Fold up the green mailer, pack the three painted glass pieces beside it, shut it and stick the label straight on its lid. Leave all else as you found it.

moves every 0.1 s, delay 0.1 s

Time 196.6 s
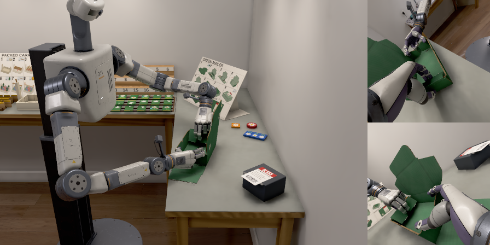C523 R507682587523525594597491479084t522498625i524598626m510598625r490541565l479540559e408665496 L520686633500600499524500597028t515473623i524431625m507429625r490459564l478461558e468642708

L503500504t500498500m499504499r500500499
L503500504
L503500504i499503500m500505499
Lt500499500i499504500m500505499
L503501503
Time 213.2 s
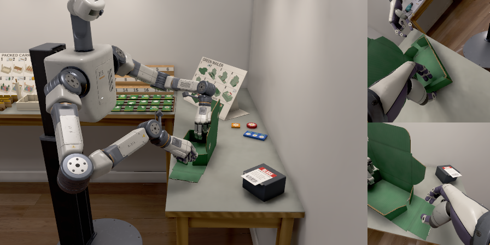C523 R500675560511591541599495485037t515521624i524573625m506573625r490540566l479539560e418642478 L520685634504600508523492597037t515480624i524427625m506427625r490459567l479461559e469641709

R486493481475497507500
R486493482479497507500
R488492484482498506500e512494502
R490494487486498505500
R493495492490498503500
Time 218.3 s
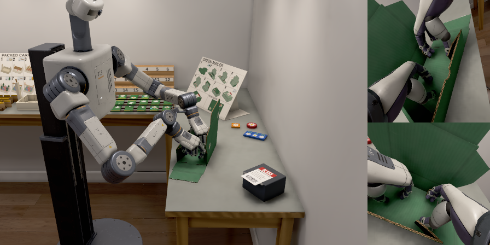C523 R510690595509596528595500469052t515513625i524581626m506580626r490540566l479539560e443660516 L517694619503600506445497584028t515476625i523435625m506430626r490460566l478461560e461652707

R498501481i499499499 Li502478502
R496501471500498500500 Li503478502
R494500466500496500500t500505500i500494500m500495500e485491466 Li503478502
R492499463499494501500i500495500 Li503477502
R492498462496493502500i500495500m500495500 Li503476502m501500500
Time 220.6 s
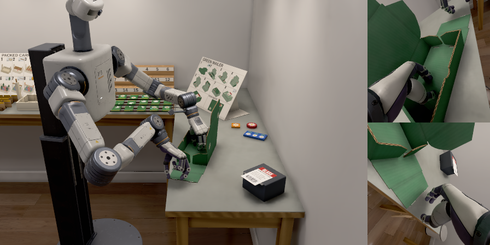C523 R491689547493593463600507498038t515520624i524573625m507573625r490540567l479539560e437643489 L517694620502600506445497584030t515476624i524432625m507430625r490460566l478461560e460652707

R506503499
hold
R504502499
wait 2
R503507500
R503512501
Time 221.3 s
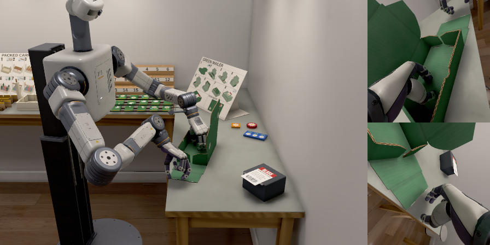C523 R492689547493593463600507498038t515520624i524573625m507573625r490540567l479539560e437643489 L517694620502600506445497584030t515476624i524432625m507430625r490460566l478461560e460652707

R504515501
R504514502500499500500
R505510505 Li502472501
R505506509
R505505512
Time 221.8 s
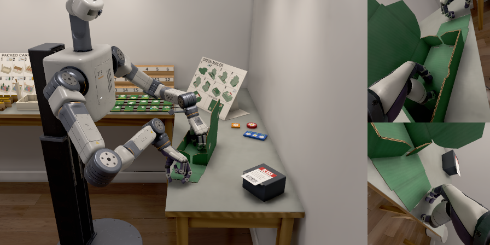C523 R493693548494593463600506498037t515520624i523571625m507574625r490540567l479539560e437645491 L516694620502600506445497584030t515476624i523432625m507430625r490460566l478461560e460652707

R505505511501500501500i501503500
R504505506508501502500i502504501
R503505502516501501500e486496486 Li503473501
R502504499521500501500i503506501
R502504499522500501500i503507501
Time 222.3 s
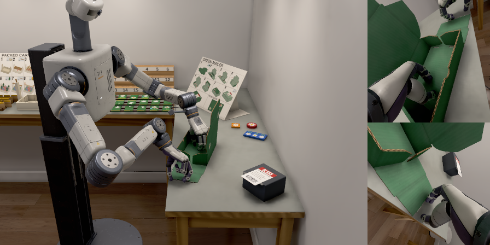C523 R494694551494596473600506497036t515520624i521569625m507574625r490540567l479539560e434645488 L516694620502600506445496584030t515476624i523432624m507431625r490460566l478461560e460651707

R502503500523500500500i504508501
R502502500523500499500i504509502
R503500500523500498500 Li504473502
R504497500523500498500i505510501 Lm499500501
R504495501523500498500 Li504474502
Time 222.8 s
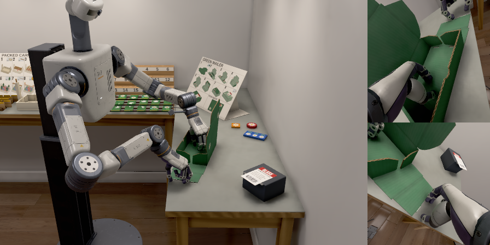C523 R494694549496600507600505497037t515520624i522571625m507573625r490540567l479539560e421642479 L517694620503600506445496584029t515476624i523432624m507431625r490460566l478461560e460651707

R504494502524499499500i506510501
R504493504523499499500i506511501
R505491506522499499500
R506491510519500499500i506512501
R506491512517500500500i505513502
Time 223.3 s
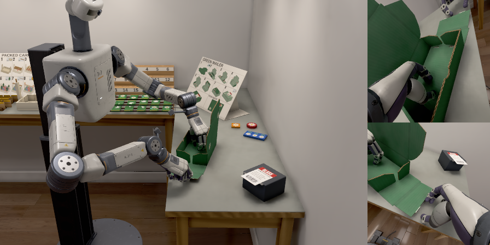C523 R494690549498592539600503497036t515520624i524570624m507574625r490540567l479539560e411637473 L517694620503600506445496584029t515476624i524433624m506431625r490460566l478461560e460651707

R505493515514499501500i505514502 Lm500499501
R505495516513499501500i505515502 Li503475503
R506498518511499501500i504516502
R506500517509499501500i504516502e506503503 Li503475502m500498500
R505503513i504516502 Lm500499500
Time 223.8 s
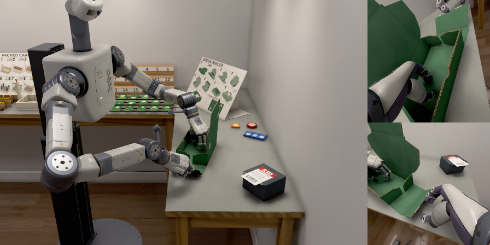C523 R496684553500583556600502497037t515520624i526570624m507574625r490540567l479539560e410636472 L517693620503600506445496584029t515476624i523433625m506431626r490460566l478461560e460651707

R504507508502499502500i502517502 Li504474501m500500499
Ri500516502
hold
Ri499515501
Ri498515501 Li504474501
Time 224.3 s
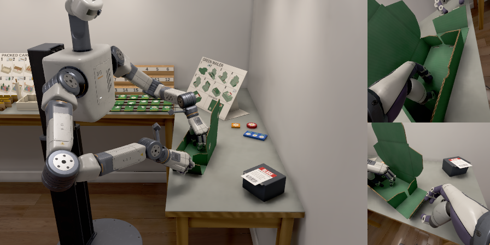C523 R496683557501579561600501498038t515520624i527573626m507574625r490540567l479539560e411636473 L516694620503600506445497584030t515476624i524432625m506430625r490460566l478461560e460652707

R503509500i498515501
R503506498i498515501
R502504495499500502500i498515501
R501503493498500500500
R498505490497500497500i499510500
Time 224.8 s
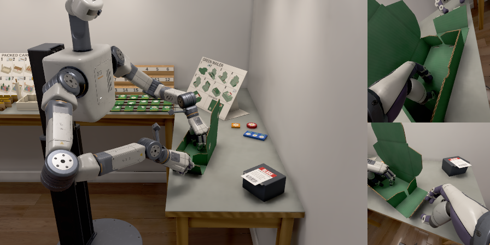C523 R495682555500580560600501498041t515520624i524580627m507574625r490540567l479539560e409635472 L517694620503600506445497584030t515476624i524432625m506430625r490460566l478461560e460652707

R497508487496500494500 Li503473501
R496513486495500493500i500496499
R497517486496500493500i500488499
R498516489497500495500i500488499 Li502473502
hold
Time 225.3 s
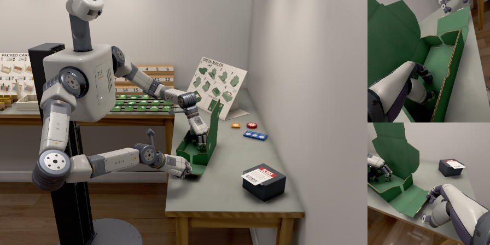C523 R493686550508583555600492498042t515520624i523581626m507574625r490540567l479539560e404635470 L517694620502600506445497584030t515476624i524432624m506430625r490460566l478461560e460652707

Ri500497500
hold
hold
Re498504502 Li503473501
Re492513506
Re488521510
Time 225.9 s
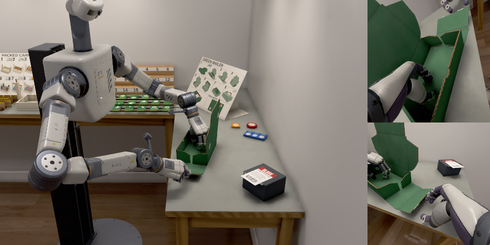C523 R493688549510583554599489498039t515520624i523574626m507574625r490540567l479539560e401637471 L517694620502600506445497584030t515476624i523432625m506430625r490460567l478461560e460651707

Re485526513 Li503472501
Re484528516
Re484530519
Re484532522
Re484533526
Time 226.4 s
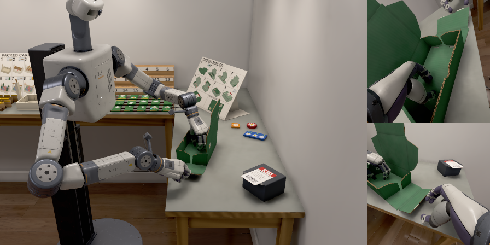C523 R493688549510583554599489498039t515520624i523574626m507574625r490540567l479539560e395647477 L517694620502600505445497584030t515476624i524432625m506430625r490460566l478461560e460651707

Re485534530
Re486535535
Re487536539
Re489535544 Li503471501
Re492533547
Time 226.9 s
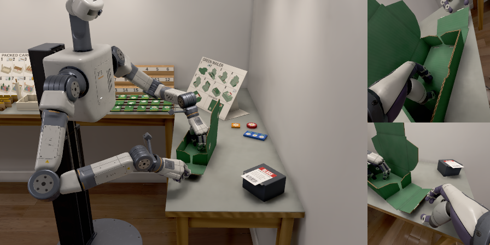C523 R493688549510583555599489498039t515520624i523574626m507574625r490540567l479539560e389662491 L517694620502600505445497584030t515476624i524432625m506430625r490460566l478461560e460651707

Re495532551
Re498530554
Re500522545
hold
R503503499 L500518501
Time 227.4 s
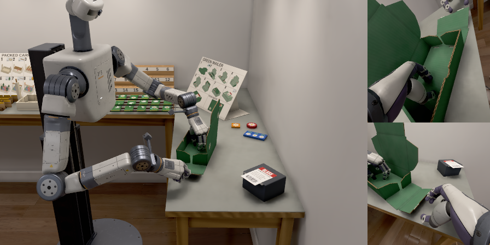C523 R493688549510583555599489498039t515520624i523574626m507574625r490540567l479539560e387677516 L517694620502600505445497584030t515476624i524432625m506430625r490460567l478461560e460651707

hold
hold
hold
R503508500498500500500 Li503470501
R503514501497501500500
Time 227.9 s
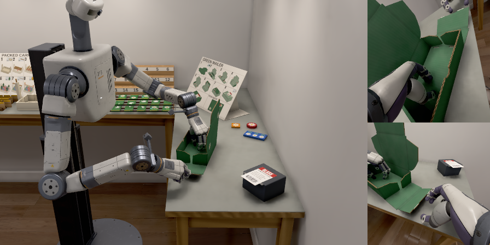C523 R493689548510584554599489498039t515520624i523574626m507574625r490540567l479539560e386677516 L517694620502600505445497584030t515476624i524432625m506430625r490460566l478461560e460651707

R504517506496501500500
R506514511497501499500 Li503470500
R508509515
R508506517501500498500
R508504518503499499500
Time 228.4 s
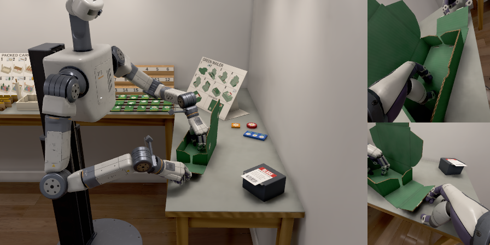C523 R494693553512585551599487498038t516520624i523574626m507574625r490540567l479539560e386678520 L516694620502600506445497584030t515476624i524431624m506430625r490460566l478461560e460651707

R508504519504499499500t499500500i501500500 Li503471501
R508503518505499499500 Li503472501
R508500517505499499500
R507495514501497494500
R506489510497496490500 Li503473501
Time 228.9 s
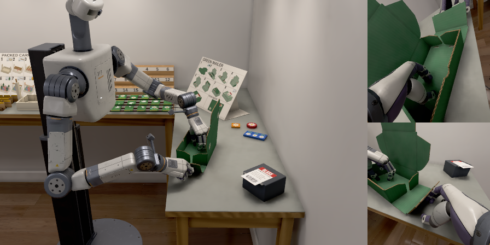C523 R497693561514582556599484499038t515521624i524573626m507574625r490540567l479539560e388680524 L516694620502600506445497584030t515476624i524431624m506430625r490460566l478461560e460651707

R504491505496496491500
R503496502 Li503473502
R503500501500499499500 Li503474502
hold
Li503474502
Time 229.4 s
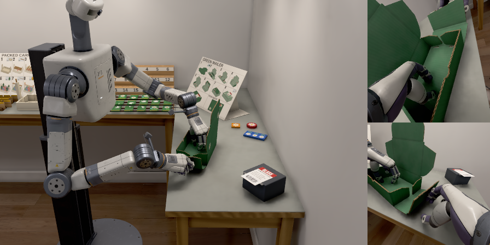C523 R497690563519582554597476503038t515521624i523573625m507574625r490540567l479539560e387680523 L517694620502600506445497584030t515476624i524432624m506430625r490460566l478461560e460651707

hold
R504498502498498497500i501500499 Li503475502
R507492506494496491500e501501501
R510486510491493485500i501501500e503500499
R512485512490492483500
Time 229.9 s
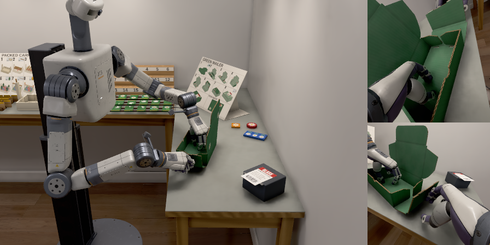C523 R499687564525583550594466509037t515521624i524571624m507574625r490540567l479539560e388680523 L517694620502600506445497584030t515476624i524432624m506430625r490460566l478461560e460651707

R512487511490490483500
R511489511491489484500i501503501 Li502475502
R510492511491488484500i500504501
R510493513492488484500 Li502476502
R508496516492488483500i500504500
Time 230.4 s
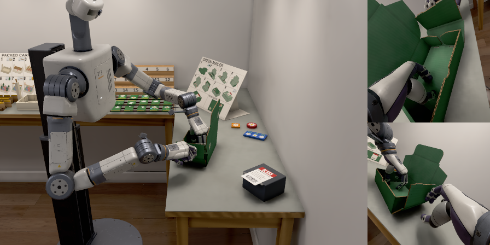C523 R503681569540581542578446531037t515520624i524572625m507574625r490540567l479539560e391677516 L517694620502600506445497584030t515476624i523432624m506430625r490460566l478461560e460651707

R507498520493489483500
R505500523494488485500
R505500523496485488500
R506500519499482492500i501501501
R507501514501480496500i501500501e536477465
